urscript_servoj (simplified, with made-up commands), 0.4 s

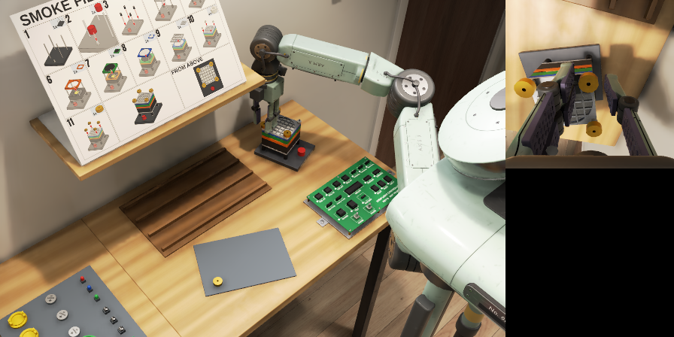R joints 48 111 -87 81 -70 96 110, 787 -47 123, 0 1 -100, 97 26 0, 33. Torso joints 569. Base. Camera -129 732 1164, 54 -44 -71, -62 -78 1
servoj([0.8387, 1.9329, -1.5101, 1.4202, -1.2143, 1.6773, 1.9205])
rq_move(185)
set_torso([0.569])
set_base([0.000, 0.000, 0.0000])

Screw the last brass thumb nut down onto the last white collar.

servoj([0.8293, 1.8786, -1.4423, 1.4157, -1.2797, 1.7385, 1.0619])
